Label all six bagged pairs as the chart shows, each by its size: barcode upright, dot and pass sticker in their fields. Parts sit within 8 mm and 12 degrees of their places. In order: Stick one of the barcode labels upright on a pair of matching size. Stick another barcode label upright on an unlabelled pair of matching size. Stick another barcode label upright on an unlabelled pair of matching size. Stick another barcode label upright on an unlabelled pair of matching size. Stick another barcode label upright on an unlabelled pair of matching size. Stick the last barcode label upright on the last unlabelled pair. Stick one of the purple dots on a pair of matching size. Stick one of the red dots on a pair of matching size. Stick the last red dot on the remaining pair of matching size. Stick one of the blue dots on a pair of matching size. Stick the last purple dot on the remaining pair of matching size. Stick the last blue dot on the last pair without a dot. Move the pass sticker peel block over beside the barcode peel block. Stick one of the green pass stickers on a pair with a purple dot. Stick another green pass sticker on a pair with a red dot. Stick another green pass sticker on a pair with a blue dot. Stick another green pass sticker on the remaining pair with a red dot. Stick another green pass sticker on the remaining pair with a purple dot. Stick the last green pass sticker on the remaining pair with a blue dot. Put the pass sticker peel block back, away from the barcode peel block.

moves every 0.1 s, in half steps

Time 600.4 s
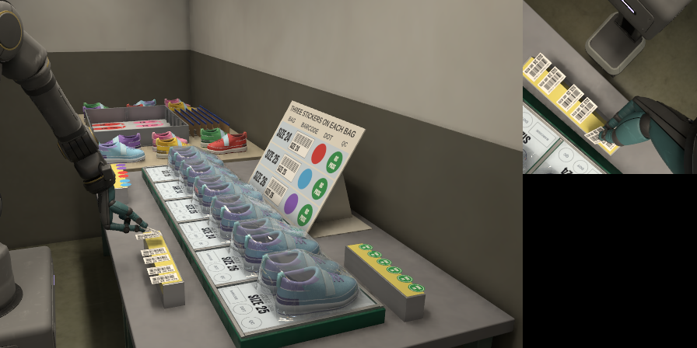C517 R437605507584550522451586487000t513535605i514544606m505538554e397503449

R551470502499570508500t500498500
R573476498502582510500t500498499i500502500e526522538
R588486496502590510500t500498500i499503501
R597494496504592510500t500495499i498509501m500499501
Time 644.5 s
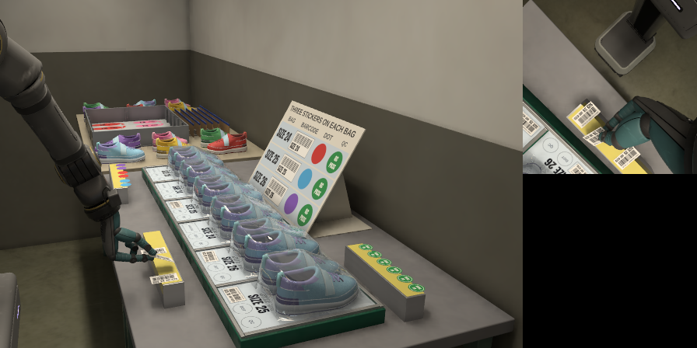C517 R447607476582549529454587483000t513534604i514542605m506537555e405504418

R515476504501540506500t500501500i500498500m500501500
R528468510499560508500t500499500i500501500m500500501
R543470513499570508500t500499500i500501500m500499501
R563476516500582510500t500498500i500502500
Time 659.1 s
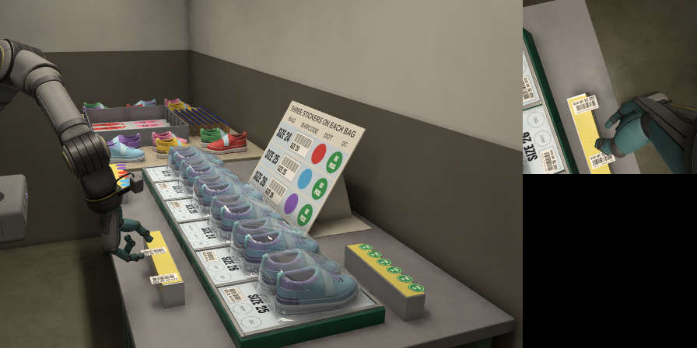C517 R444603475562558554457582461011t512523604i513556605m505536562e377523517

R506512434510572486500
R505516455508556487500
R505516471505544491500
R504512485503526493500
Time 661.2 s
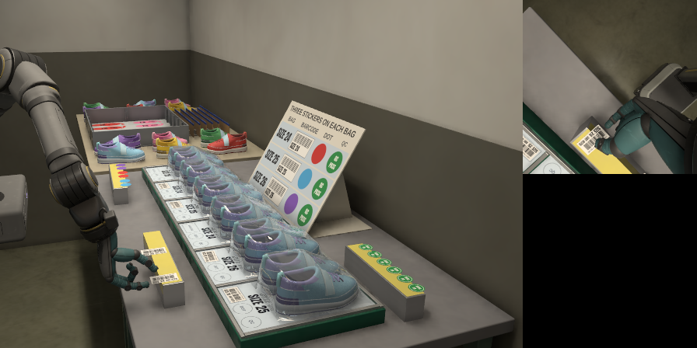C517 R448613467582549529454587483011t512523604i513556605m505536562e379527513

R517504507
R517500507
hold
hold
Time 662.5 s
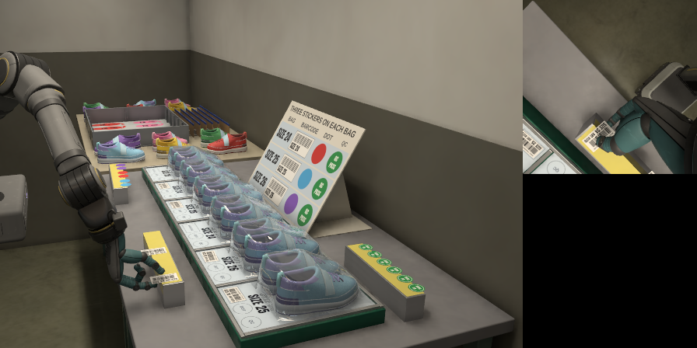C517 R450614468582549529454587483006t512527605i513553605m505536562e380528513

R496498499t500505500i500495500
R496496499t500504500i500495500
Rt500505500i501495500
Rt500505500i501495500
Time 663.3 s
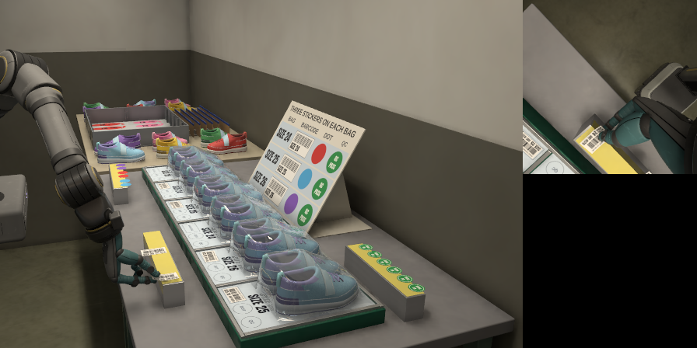C517 R449613467582549529454587483000t513534605i514544606m505536562e380527513

R500498500
R500490500t501508498i501493498m500500497
R502480500m500500497
R502468502
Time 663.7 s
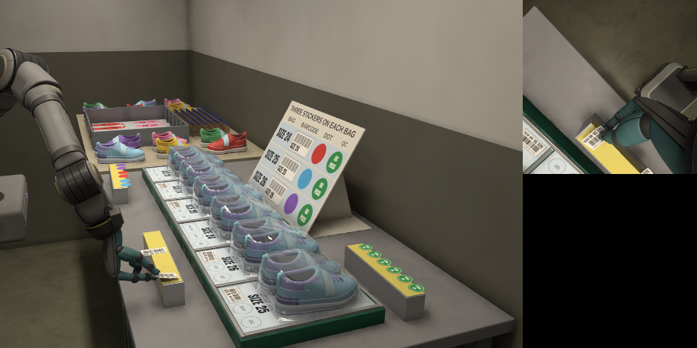C517 R450611467582549529454587483000t513535605i514544606m505536558e379527514

R502462502i501492497m500500497
R500470502
hold
Rm500501498
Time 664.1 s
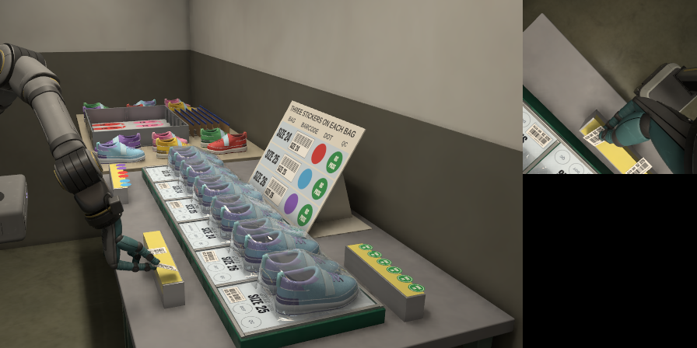C517 R450607467582549529454587483000t513535605i514544606m505537554e378525515

hold
hold
R501492506500480502500t500504499i500496499
R502484510501458504500t501500500i500499500m500499501
R501480520499438504500t500499500i500501500
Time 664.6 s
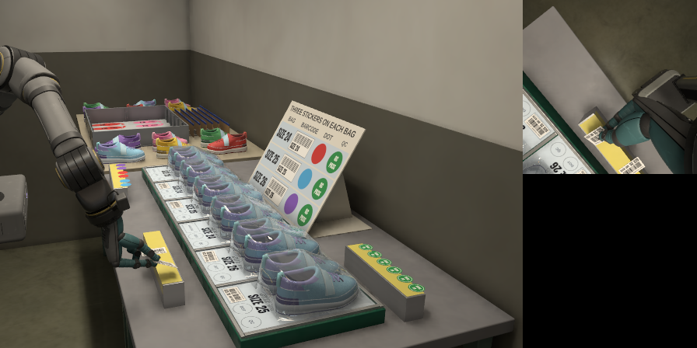C517 R450605469576551541456586476000t513535605i514545606m505537554e378526514

R501480530498426502500t500498500i500501500
R501482542498416502500t500498500i500503500
R500484551498408502500t500498500i499505500
R499488559498404500500t500492499i498514500m500500503
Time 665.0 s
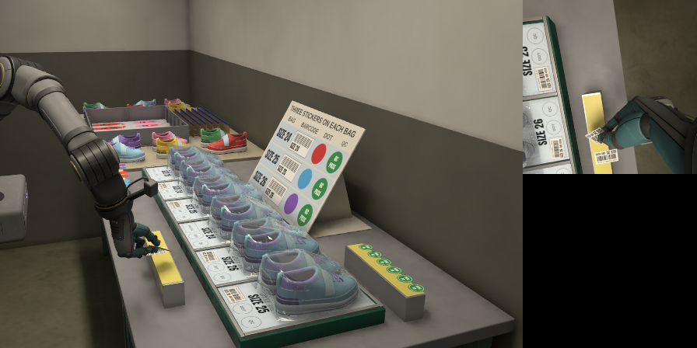C517 R449602477544552573472585455000t512532605i514545606m505536555e380530510

R500490563498402500500t500490499i498518498m500500505
R500492565496402501500i499517496m500500505
R501492567496402501500i499513496m500500504
R501494569496404501500i500508498
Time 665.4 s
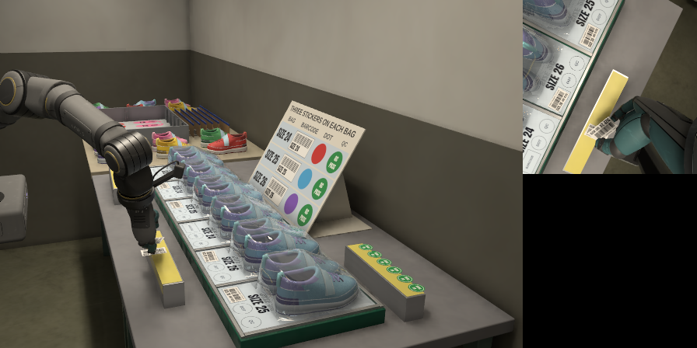C517 R447601489495554584503584446015t512523604i512564602m505536561e383536510

R501496571498404500500i500503500m500500502
R502496573498402498500i500499501
R500496575498402498500i500496502
R498498575498402498500i500495502
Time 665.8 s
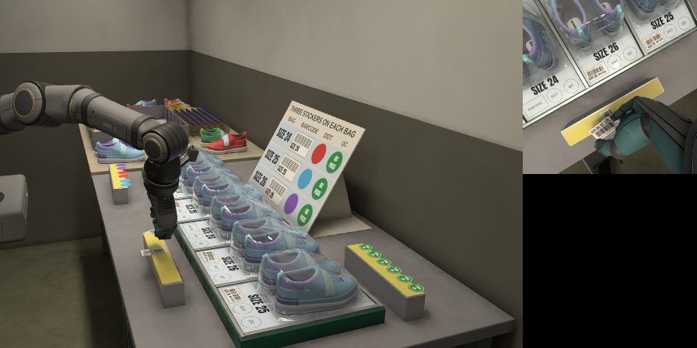C517 R446600502449556566534583456016t512522604i512564604m505536562e388542515

R496500578498402498500i500494502
R494500578499402496500i501495501
R493498580499404496500t500501500i501495501
R491498581499404496500
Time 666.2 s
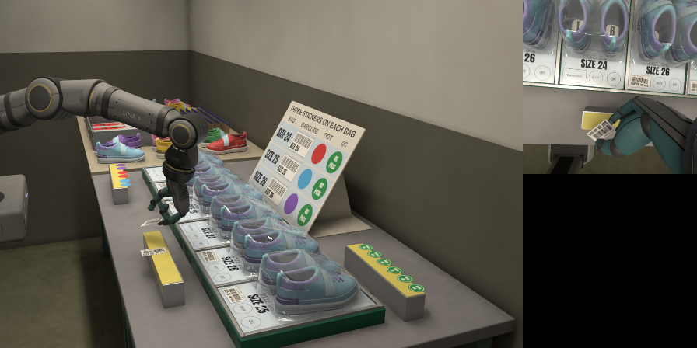C517 R444600514423558525555581482012t512522604i513558606m505536562e390541524

R491500581499402496500i500497500
R489500581499402496500
R487502579499402496500i500498500
R485502581499402496500
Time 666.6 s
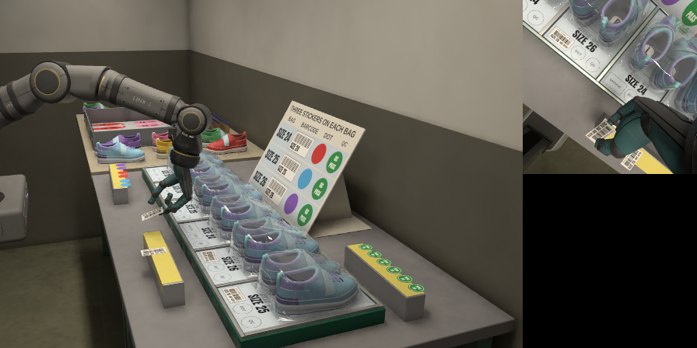C517 R442601527423560477557580517011t512523604i513555606m505536562e388534536

R483502580502402498500
R482502578502404498500
R480502576502404498500i499501499
R478504575504404497500
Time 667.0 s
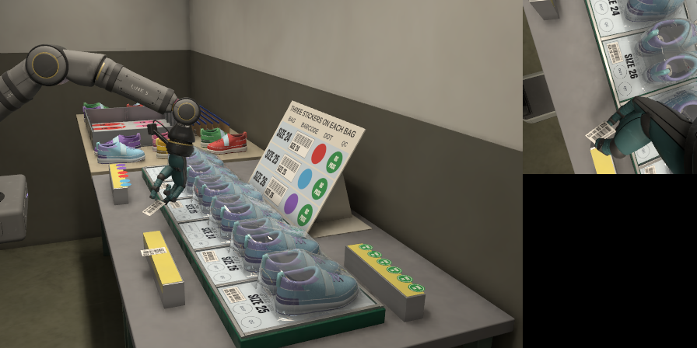C517 R439601539450561438539579548010t512523604i513555605m505536562e383525545

R478504575504402497500
R477506569504402499500i500501500
R478506562504404499500
R480508552504414499500i500501501
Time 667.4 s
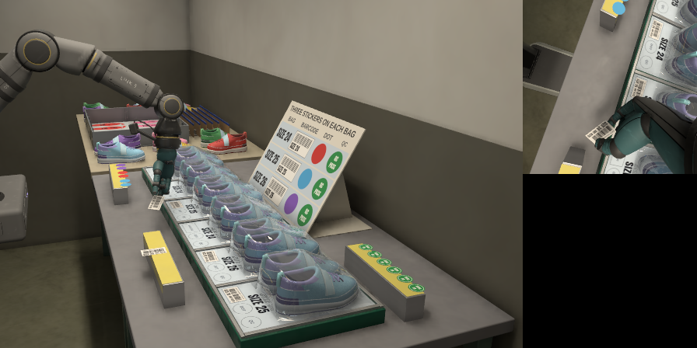C517 R437603551494563423505577563011t512523604i513556605m506536562e376518550

R484508541502424500500
R489508530502440500500
R491508520502454502500
R494506511502472502500
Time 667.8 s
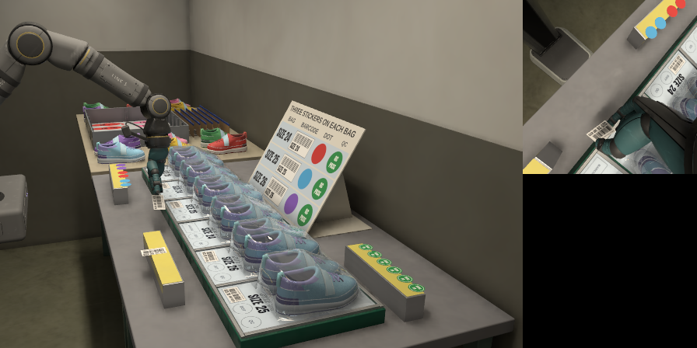C517 R435604556521564426482577562011t512523604i513557606m506536562e371514550

hold
hold
hold
hold
Ri500500499
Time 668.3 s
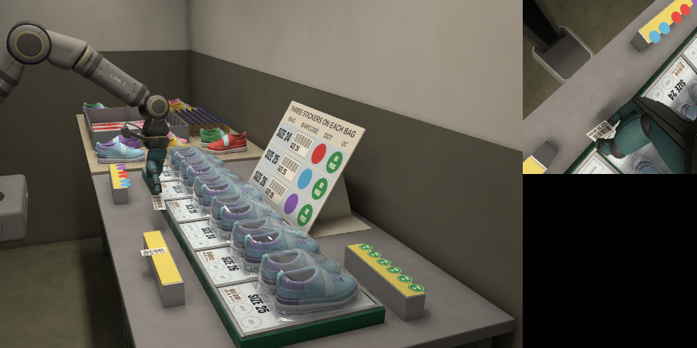C517 R435605557524565427480576561011t512523604i513557606m506536562e371514550

R502500498
hold
hold
hold
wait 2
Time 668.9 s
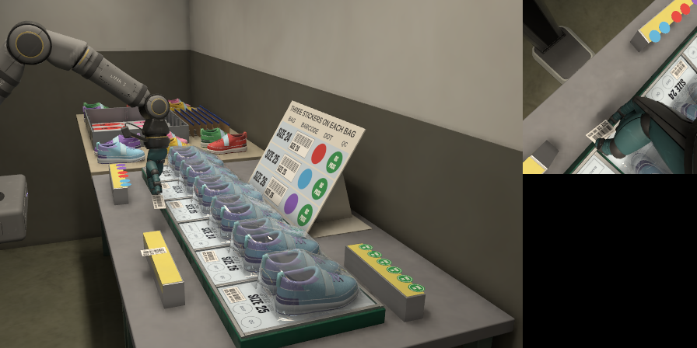C517 R435605557524565427480576561011t512523604i513557605m506536562e371514550

Ri500500501 B501498500
B502497500
B503496500
B504494499
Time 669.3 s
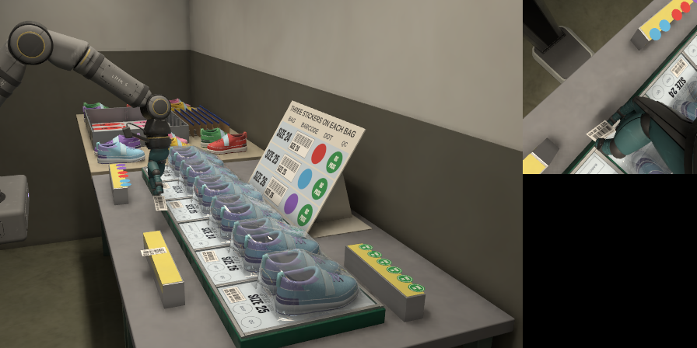C517 R437605556524565427480576561011t512523604i513557606m506536562e372514549

B504493499
B504493499
R500498498 B505492499
B506491500
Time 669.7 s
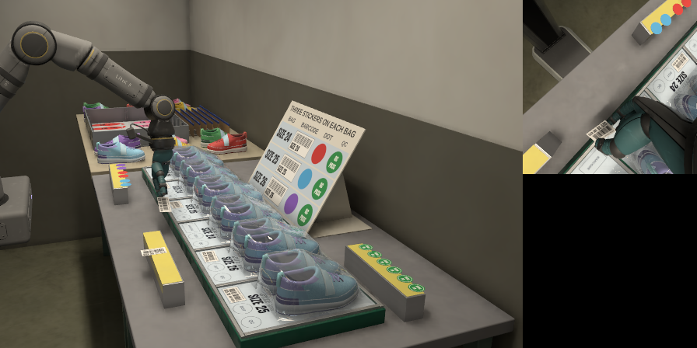C517 R440604553523565427480576561011t512523604i513557606m506536562e375514547

R502500498i500499499 B506491500
B505492499
B505492499
B505492499
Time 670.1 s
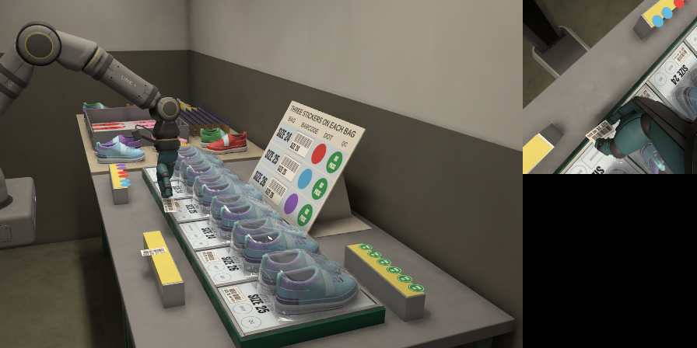C517 R443605550523565427480576561011t512523604i513556605m506536562e379514544

B505492499
B504493500
B504494500
B503495499
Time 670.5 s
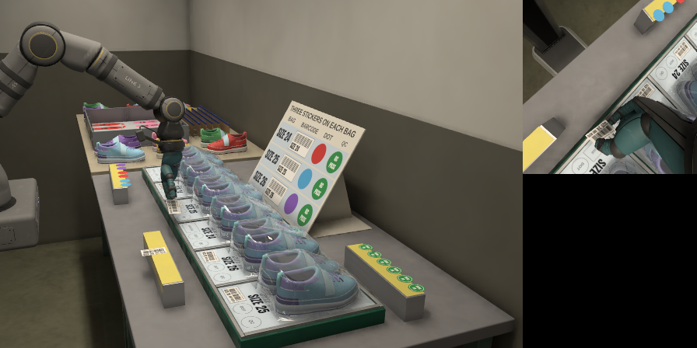C517 R446605548523565427480576562011t512523604i513556605m506536562e381514542

Ri499501501 B503496499
B502497500
hold
hold
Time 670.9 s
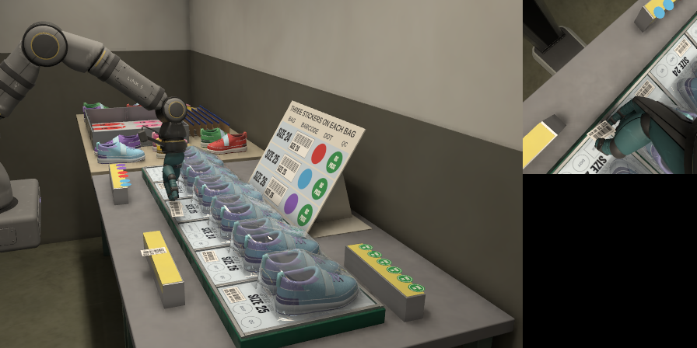C517 R447605547523565427480576562011t512523604i512557606m506536562e383514541

B501498500
Ri500500499 B502497500
B503496500
Ri501500500 B503495499
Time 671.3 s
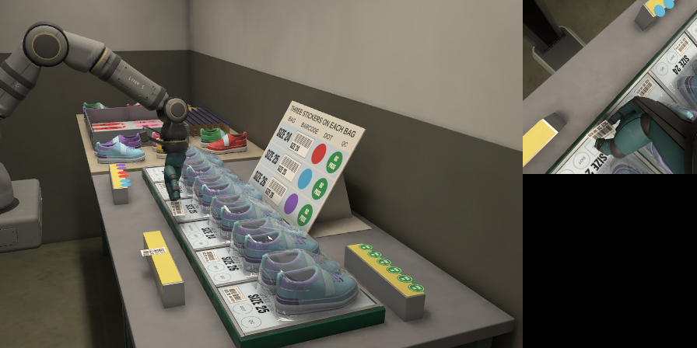C517 R449605546523565427480576562011t512523604i512557605m506536562e384514540

B504493499
B505492499
Ri500499500 B505492500
B505492500
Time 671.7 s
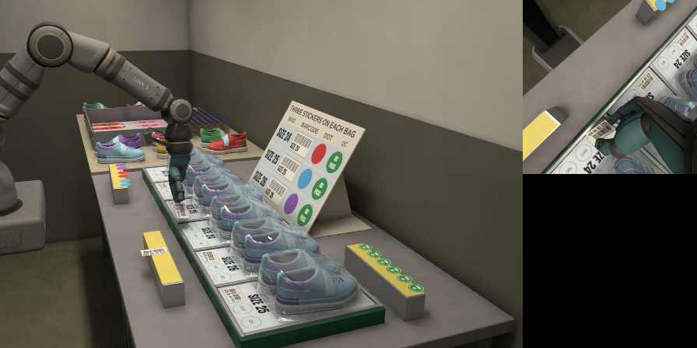C517 R452605543523565427480576562011t512523604i513557606m506536562e387514538

B505491499
B505491499
B505492499
B505493499
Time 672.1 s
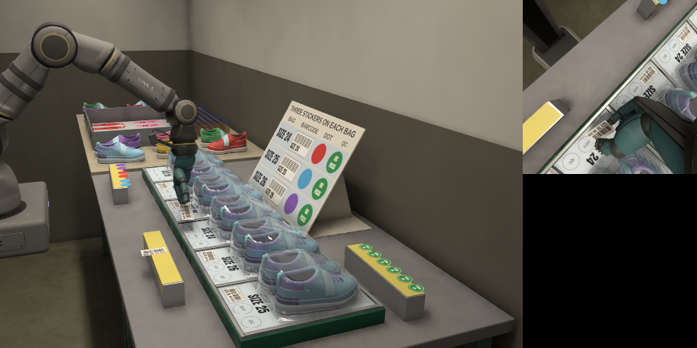C517 R455605540523565427481576562011t512523604i513556605m506536562e390514535

Ri499500500 B505493500
B504494500
B503495499
hold
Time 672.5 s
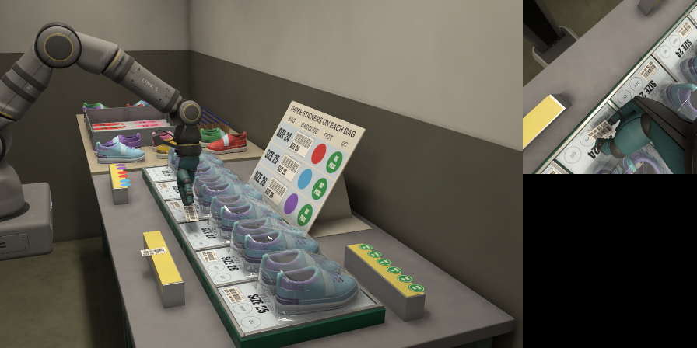C517 R458605538523565427481576562011t512523604i512557606m506536562e393514533

B501499500
hold
Ri500500499
hold
